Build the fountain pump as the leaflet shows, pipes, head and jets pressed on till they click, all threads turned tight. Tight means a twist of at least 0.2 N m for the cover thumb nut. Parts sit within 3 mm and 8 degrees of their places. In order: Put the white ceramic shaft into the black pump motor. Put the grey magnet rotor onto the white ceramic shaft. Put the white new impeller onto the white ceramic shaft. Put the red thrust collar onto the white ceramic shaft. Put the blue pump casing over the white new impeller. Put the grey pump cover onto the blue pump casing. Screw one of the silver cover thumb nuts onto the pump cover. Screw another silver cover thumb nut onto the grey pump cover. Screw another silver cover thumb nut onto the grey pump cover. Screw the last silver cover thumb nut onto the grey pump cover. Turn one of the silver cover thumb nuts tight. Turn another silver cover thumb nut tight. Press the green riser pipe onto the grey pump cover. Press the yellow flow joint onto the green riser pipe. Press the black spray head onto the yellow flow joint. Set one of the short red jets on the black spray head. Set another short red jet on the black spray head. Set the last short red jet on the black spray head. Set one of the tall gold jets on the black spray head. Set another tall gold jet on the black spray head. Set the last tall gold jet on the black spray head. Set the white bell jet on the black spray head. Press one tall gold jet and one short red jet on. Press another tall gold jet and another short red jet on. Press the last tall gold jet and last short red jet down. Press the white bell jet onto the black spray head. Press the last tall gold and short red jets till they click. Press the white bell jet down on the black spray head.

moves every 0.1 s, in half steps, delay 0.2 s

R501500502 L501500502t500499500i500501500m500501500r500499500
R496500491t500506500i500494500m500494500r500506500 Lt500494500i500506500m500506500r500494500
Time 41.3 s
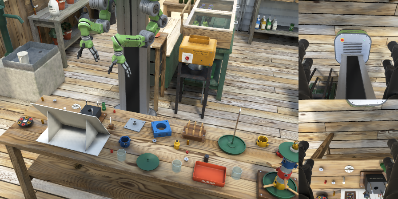C535 R388750736500600500596500472126t518426647i518574647m482574647r482426647e408715804 L447764705500600500404500528126t518574647i518426647m482426647r482574647e496720763

R491498471498502501500t500512500i500489500m500489500r500511500 Lt500488500i500512500m500512500r500488500
R480500450496506501500t500511500i500489500m500489500r500511500 Lt500489500i500511500m500511500r500489500
R470502428494508502500t500509499i500490499m500490499r500510499 Lt500491500i500511500m500511500r500489500
R457500416493510503500t500506500i500489500m500489500r500511500 Lt500494500i500511500m500511500r500489500
R442500411493512503500t500505500i500489500m500489500r500511500 Lt500495500i500511500m500511500r500489500
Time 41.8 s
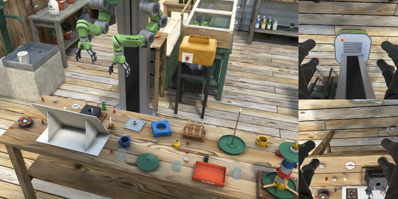C535 R384750725499600498595500469105t518439647i518560647m482560647r482440647e405717794 L447764706500600500404500528104t518560647i518440647m482440647r482560647e496720763

R427500421491514504500t500505500i500488500m500488500r500512500e467510427 Lt500495500i500511500m500511500r500489500
R410500440487516505500t500507500i500489500m500489500r500511500e466504447 L501498502t500493500i500511500m500511500r500489500
R399500473487516505500t500508500i500489500m500489500r500511500e469508469 Lt500492500i500511500m500511500r500489500e499498498
R391500508488516507500t500508500i500488500m500488500r500512500 Lt500492500i500511500m500511500r500489500
R395504539488516507500t500509500i500488500m500488500r500512500 Lt500491500i500505500m500505500r500495500
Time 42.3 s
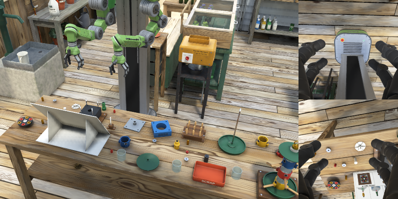C535 R359751707496599490589500455074t518451647i518542647m482542647r482459647e396718776 L447764705500600500404500528074t518549647i518459647m482459647r482541647e496720763

R405506560490514506500t500509500i500488500m500488500r500512500 Lt500491500i500505500m500505500r500495500
R421516567493512505500t500509500i500488500m500488500r500512500 Lt500492500
R436526561496508506500t500511500i500493500m500493500r500507500
R454526548498506505500t500512500i500494500m500494500r500506500 Lt500499500i500502500m500502500r500498500
R473520534499504503500t500512500i500496500m500496500r500504500 Lt500493499i500511498m500511498r500489498
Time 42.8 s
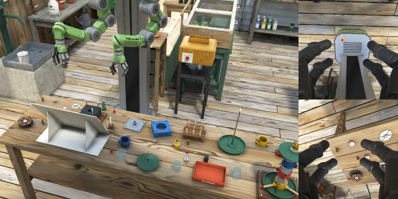C535 R337755722490598484584500446043t518467647i518526647m482526647r482474647e392724782 L447764706500600500404500528056t518537647i518465647m482465647r482535647e496720763

R486510520t500505499i500491498m500491498r500509498 Lt500498500i500500499m500500499r500500499
Rt500519493i500471488m500471488r500529488 Lt500499500i500497500m500497500r500503500
Rt500502500i500498500m500498500r500502500
R503498501t500512497i500489496m500489496r500511496
Rt500494503i500515505m500515505r500485505
